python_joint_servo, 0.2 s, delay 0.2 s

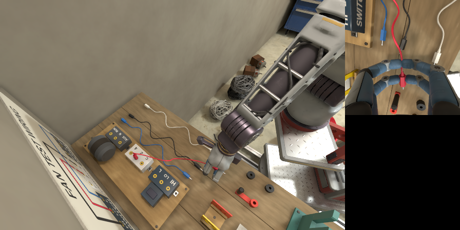R joints -43 25 124 -3 20 150, 650 326 42, 14 11 -98, -24 -96 -14, 0, tips 19 -7 129, 18 5 130, -18 12 129, -18 -13 129. Torso joints 395. Base. Camera 711 554 655, 18 -57 -80, -97 -24 -5
arm.servo_j([-0.742, 0.436, 2.169, -0.051, 0.356, 2.610])
arm.gripper.move(0.000)
arm.move_thumb(0.019, -0.007, 0.129)
arm.move_index(0.018, 0.005, 0.130)
arm.move_middle(-0.018, 0.012, 0.129)
arm.move_ring(-0.018, -0.013, 0.129)
torso.move(0.395)
base.move(0.000, 0.000, 0.000)

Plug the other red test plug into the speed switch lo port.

arm.servo_j([-0.721, 0.366, 2.290, -0.103, 0.018, 2.523])
arm.move_thumb(0.019, -0.001, 0.126)
arm.move_index(0.018, -0.005, 0.123)
arm.move_middle(-0.018, 0.003, 0.125)
arm.move_ring(-0.018, -0.004, 0.125)
